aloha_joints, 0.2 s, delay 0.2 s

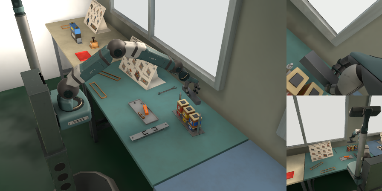R joints 17 47 73 23 -11, 744 -204 1060, -2 -12 -99, 99 -14 0, 24, tips 14 28 124, 23 67 125, 6 67 125. Torso joints 726. Base. Camera -148 -1201 1994, 39 71 -59, 87 -49 -1
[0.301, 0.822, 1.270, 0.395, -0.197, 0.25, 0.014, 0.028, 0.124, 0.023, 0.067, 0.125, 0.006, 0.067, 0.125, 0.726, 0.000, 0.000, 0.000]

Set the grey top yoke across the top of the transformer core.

[0.302, 0.806, 1.282, 0.395, -0.198, 0.09, 0.016, 0.058, 0.112, 0.021, 0.051, 0.120, 0.005, 0.051, 0.118, 0.726, -0.020, 0.000, 0.000]
